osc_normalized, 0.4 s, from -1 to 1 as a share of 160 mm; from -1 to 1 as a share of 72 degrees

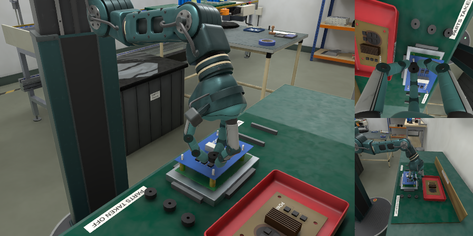R 497 70 110, 0 0 -100, -100 6 0, 20, tips 0 -18 152, 15 9 152, -17 10 152. Base. Camera 849 -243 428, -75 49 -46, 55 84 0

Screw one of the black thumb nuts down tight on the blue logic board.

[0.004, 0.001, -0.015, 0.000, 0.000, 0.000, 0.94, -0.006, 0.020, -0.008, -0.026, -0.013, -0.014, 0.027, -0.020, -0.015, -0.001, 0.000, -0.001]
